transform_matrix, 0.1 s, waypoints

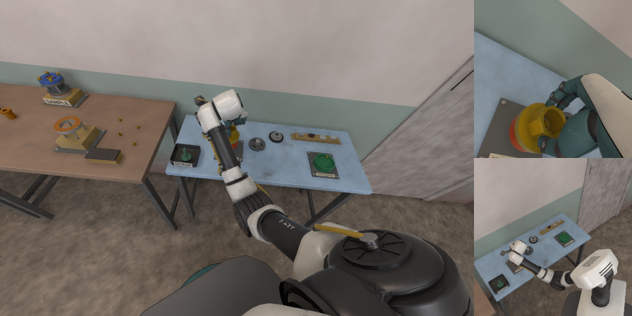R 598 -324 134, 1 1 -100, 69 -72 0, 38, tips 14 21 124, 24 74 125, 6 74 125, -10 43 56, -22 42 50. Base. Head -30 45. Camera 137 -43 656, 49 -35 -80, -49 -87 8
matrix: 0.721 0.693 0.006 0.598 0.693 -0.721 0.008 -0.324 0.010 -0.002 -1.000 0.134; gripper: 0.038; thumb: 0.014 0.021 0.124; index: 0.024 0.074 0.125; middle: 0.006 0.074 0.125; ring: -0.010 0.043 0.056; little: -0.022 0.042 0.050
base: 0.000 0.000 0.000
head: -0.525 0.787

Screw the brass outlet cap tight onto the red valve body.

matrix: 0.996 -0.087 -0.001 0.598 -0.087 -0.996 0.002 -0.326 -0.001 -0.002 -1.000 0.133; gripper: 0.023; thumb: 0.015 0.042 0.119; index: 0.023 0.065 0.123; middle: 0.005 0.063 0.122; ring: -0.011 0.043 0.055
base: 0.000 0.000 0.001
head: -0.522 0.787
